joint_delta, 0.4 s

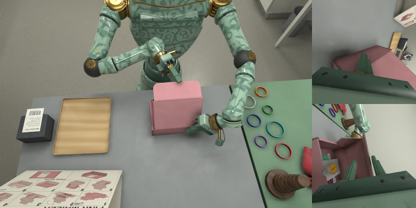R joints 79 27 -86 138 19 -101 22, 483 13 211, 90 43 -7, 7 1 100, 44. L joints 86 20 -73 52 136 -84 37, 649 62 66, 0 -70 -71, -16 -70 69, 0. Torso joints 260. Base. Camera 926 -115 911, -45 4 -89, 6 100 2

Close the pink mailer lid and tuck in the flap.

R526447666520873337544504 L500499500499500500499500 B500500500
